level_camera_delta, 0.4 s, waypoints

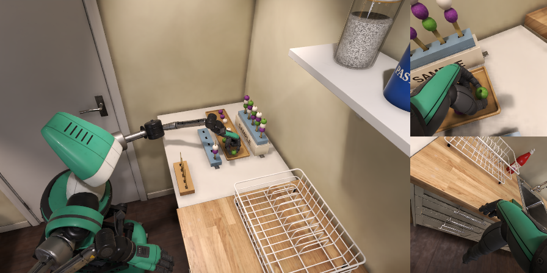R -172 896 354, 0 100 0, 100 0 8, 96, tips 15 -12 123, 21 106 124, 4 106 125, -13 107 122, -28 104 102. L 159 987 969, 12 94 -32, -94 0 -35, 13, tips 15 -26 124, 15 -64 126, 7 -44 70, -10 -40 62, -21 -40 56. Base. Camera 988, 0 67 74, 100 0 0

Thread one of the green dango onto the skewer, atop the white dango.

R500500500500500500500 L470430500501499499487t500492498i501507498m500500496r500500497l501499497 B500500500
